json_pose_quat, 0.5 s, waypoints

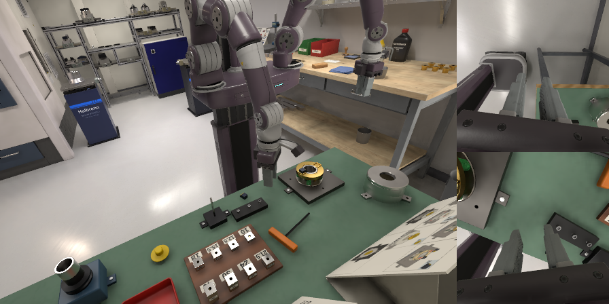R 409 -160 937, 1 0 -100, 62 -78 0, 34. L 296 388 1059, -1 0 -100, 99 -17 0, 24. Base. Camera 874 -486 1420, -78 32 -54, 45 89 -12
{"right": {"position": [0.409, -0.160, 0.937], "rotation": [0.000, 0.944, 0.329, 0.003], "gripper": 0.034}, "left": {"position": [0.296, 0.388, 1.059], "rotation": [0.001, -0.764, -0.645, 0.003], "gripper": 0.024}, "base": [0.000, 0.000, 0.000]}

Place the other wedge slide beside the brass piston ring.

{"right": {"position": [0.359, -0.230, 0.914], "rotation": [0.000, 0.989, 0.149, 0.004]}, "left": {"position": [0.295, 0.387, 1.059], "rotation": [0.001, -0.764, -0.645, 0.002]}, "base": [0.000, 0.000, -0.001]}
